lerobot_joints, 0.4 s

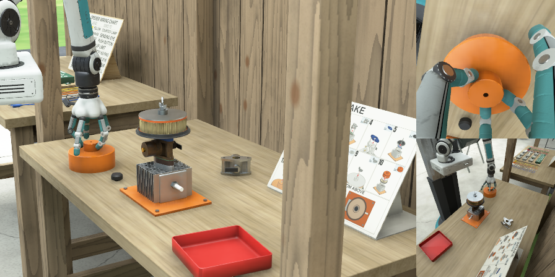R joints -47 44 123 0 12 65, 333 297 814, 0 0 -100, 95 -31 0, 44, tips 0 -30 146, 90 -29 145, 17 24 147, -18 24 146, -89 -29 145. Torso joints 762. Base. Camera 31 -1671 1395, 32 91 -28, 94 -33 0
{"j1.pos": -47.3, "j2.pos": 44.5, "j3.pos": 123.2, "j4.pos": 0.1, "j5.pos": 11.9, "j6.pos": 65.4, "grip.pos": 28, "thumb_x.pos": 0.0, "thumb_y.pos": -29.6, "thumb_z.pos": 146.1, "index_x.pos": 89.6, "index_y.pos": -29.1, "index_z.pos": 145.1, "middle_x.pos": 17.1, "middle_y.pos": 24.3, "middle_z.pos": 146.7, "ring_x.pos": -17.8, "ring_y.pos": 24.3, "ring_z.pos": 146.1, "little_x.pos": -88.8, "little_y.pos": -29.1, "little_z.pos": 144.9, "t1.pos": 761.6, "forward.pos": 0.0, "left.pos": 0.0, "turn_left.pos": 0.0}

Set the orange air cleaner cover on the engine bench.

{"j1.pos": -47.3, "j2.pos": 44.2, "j3.pos": 123.2, "j4.pos": 0.1, "j5.pos": 12.3, "j6.pos": 66.3, "grip.pos": 30, "thumb_x.pos": 0.0, "thumb_y.pos": -31.6, "thumb_z.pos": 145.8, "index_x.pos": 90.5, "index_y.pos": -29.2, "index_z.pos": 144.6, "middle_x.pos": 18.4, "middle_y.pos": 26.2, "middle_z.pos": 147.0, "ring_x.pos": -18.9, "ring_y.pos": 25.9, "ring_z.pos": 146.3, "little_x.pos": -89.7, "little_y.pos": -29.3, "little_z.pos": 144.7, "t1.pos": 761.5, "forward.pos": 0.1, "left.pos": 0.1, "turn_left.pos": 0.0}
